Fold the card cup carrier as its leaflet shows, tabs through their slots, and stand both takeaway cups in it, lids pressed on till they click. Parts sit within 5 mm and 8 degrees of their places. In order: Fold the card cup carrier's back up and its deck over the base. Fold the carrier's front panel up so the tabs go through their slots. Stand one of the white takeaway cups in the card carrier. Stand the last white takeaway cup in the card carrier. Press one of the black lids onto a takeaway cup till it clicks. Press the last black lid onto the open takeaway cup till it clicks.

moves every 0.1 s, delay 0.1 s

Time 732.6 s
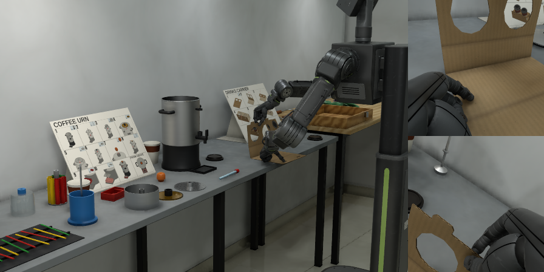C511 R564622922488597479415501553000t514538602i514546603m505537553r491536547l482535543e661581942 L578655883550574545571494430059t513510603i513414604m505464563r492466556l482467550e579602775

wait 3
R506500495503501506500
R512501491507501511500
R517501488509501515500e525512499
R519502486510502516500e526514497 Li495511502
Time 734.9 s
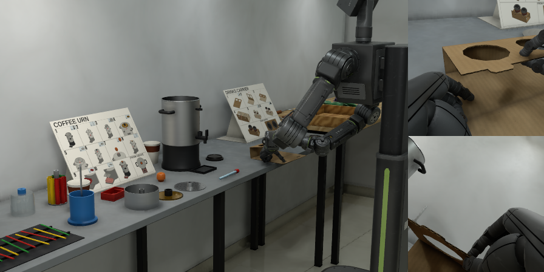C511 R585643904416546527460412527000t514536603i514546603m505537553r491536547l482535543e690608919 L578655883550574545571494430059t513510603i513414605m505464563r492466556l482467550e578602775

R502506499502500502500
R501502500
hold
hold
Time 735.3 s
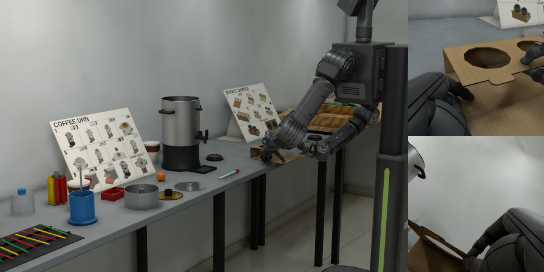C511 R585644904414542528464410524000t513536603i514546603m505537553r491536547l482535542e689609917 L578655883550574545571494430059t513510603i513414605m505464563r492466556l482467550e578602775

hold
hold
hold
hold
hold
hold
hold
hold
hold
hold
hold
hold
hold
hold
Rt502523487i504480489
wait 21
Rt503524487i504480490
hold
hold
hold
hold
hold
hold
hold
hold
L502497498t500490502i498512502
L500490497i499513501
L493486493496502496500t500491501i500512501
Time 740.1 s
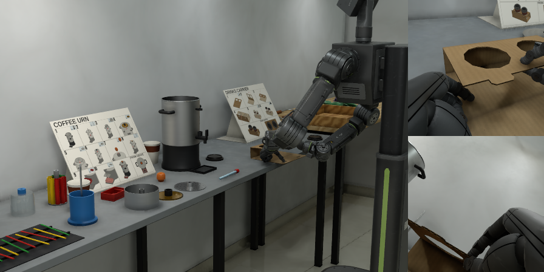C511 R585644904414542528464410524000t513536603i514546604m505537553r491536547l482535542e689609917 L578654883551574544571493430049t513504604i512421606m505464563r492466556l482467550e578602774

L485484489495505494500t500495500i501502499
L479487488490505490500t500496500i501500500
L477491490486503487500i500499500
L478494494484501485500t500499500i500501500m500500499r500500499l501500499
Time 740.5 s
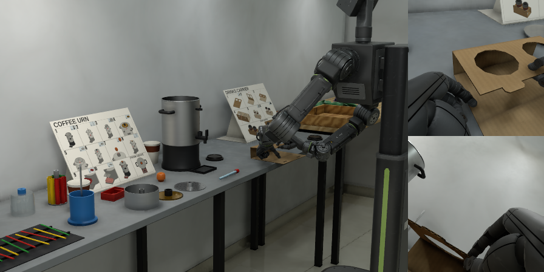C511 R585644904414542528464410524000t513536603i514546604m505537553r491536547l482535542e689609917 L572650879559573534567479429041t513498605i513425606m505464563r492466556l482467550e569594775

L479494497483500484500t500499500r500500499
L481494502483498483500
L482493506483496483500t500499500
Rt504524486 L483494510483494483500t500501500r500500501l500500501
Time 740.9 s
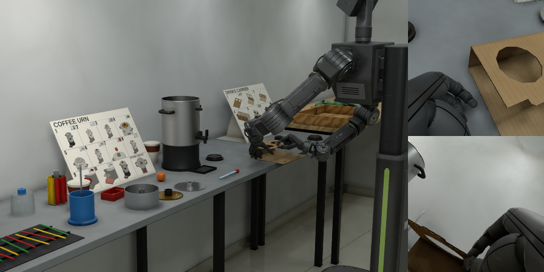C511 R585644904414542528464410524000t513536603i514546604m505537553r491536547l482535542e689609917 L566648879572565522562454436040t513497605i513426605m505464562r492466555l482467550e564590782

L484493513483493484500t500499500i500501500r500499500l499500500
L485493515483493484500m500500499r500500499l500500499
L486494517483493484500t500499500
L489496518485493485500t500499500m500500501r500500501l501500501
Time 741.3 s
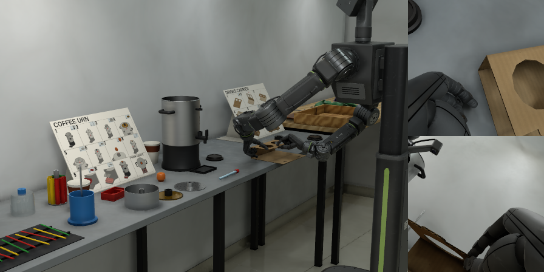C511 R585644904414542528464410524000t513536603i514546604m505537553r491536547l482535542e689609917 L561646882581556517556434450039t513496605i513427605m505464562r492466555l482467549e562589791

L495498518487494488500i500501500m500500501r500500501l500500501
L505503518491496492500m500499500r500500501
L512506517i500499500m500499500
L516508516
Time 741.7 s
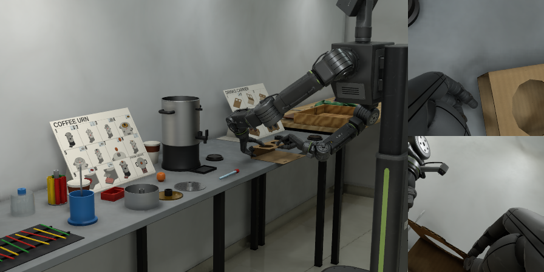C511 R585644904414542528464410524000t513536603i514546604m505537553r491536547l482535542e689609917 L560646888587546515549421463038t513496605i513427605m505463562r492466555l482467550e561588804

L515508514m500500501
L511509510
L506509505
L503508501
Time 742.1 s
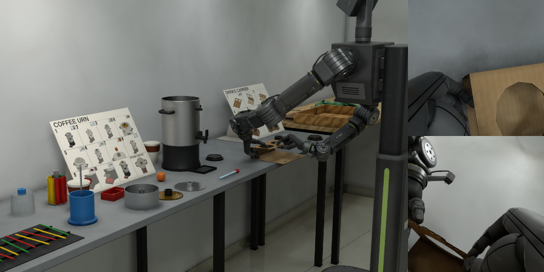C511 R585644904414542528464410524000t513536603i514546604m505537553r491536547l482535542e689609917 L564649893587546515548420464038t513496605i513426605m505463563r492466555l482467550e563589809

L502508499
hold
L502505499t500497500i499494500
Lt499496500
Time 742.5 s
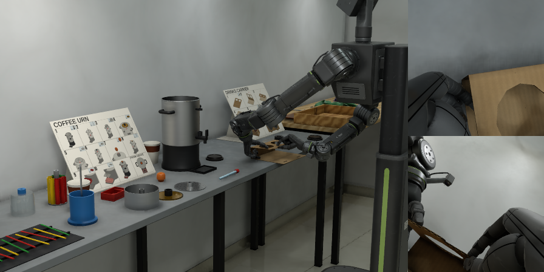C511 R585645904414542528464410524000t513536603i514546604m505537553r491536547l482535542e689609917 L564650893587547516549421464038t513499604i514433606m505463563r492466555l482467550e564590810

Lt499495500i498492499
Lt499494500i498491499
Li498490499
R502500499 Lt499493500i498489499
R504500497 Lt498493500i497488499
R505500496 Lt498492501i497487499
Li498486498
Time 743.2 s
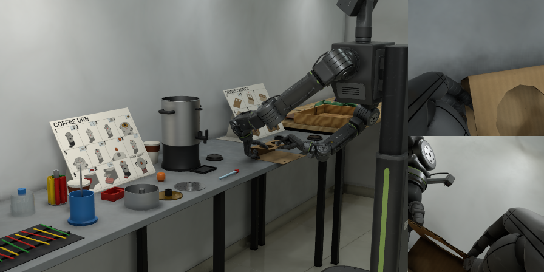C511 R586645904414542528464410524000t513536603i514546604m505537553r491536547l482535542e689609917 L564650893587547516549421464038t512498604i513432605m505463563r492466555l482467550e564590810

Lt500491500i498485498
R500499501 Li498484498
R499500501t503513494i502490496 Lt501490500
Rt500501500i500500501 Lt500490500
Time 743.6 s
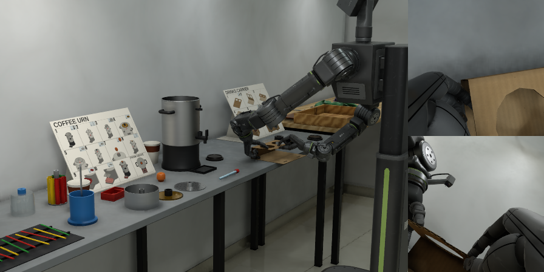C511 R586645903414542528464410524000t513536603i514546604m505537553r491536547l482535542e689609917 L564650893587547516549421464038t512497604i513431605m505463563r492466555l482467550e564590810

Rt500499500i500501500 Li498483498
Rt500499500i499502500 Lt500491500i498482498
Rt500500499i499503500 Li497481497
Rt500499499i499503500 Li497480497
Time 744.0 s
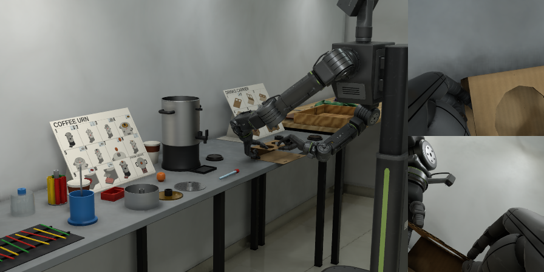C511 R586645903414543528463410524000t513532604i514548604m505537553r491536547l482535542e689609917 L564650893587547516549421464034t512494604i513431605m505463563r492466555l482467550e564590810

Rt500492500i499507501m500500502r500499503l500499502 Li497479497
Rt500490500m500499506l500499504 Lt500494500
Rt501489501m500500504r500498506 Lt500496500i498477496
Rt500495500i500502500m500500502r500499503l501499505
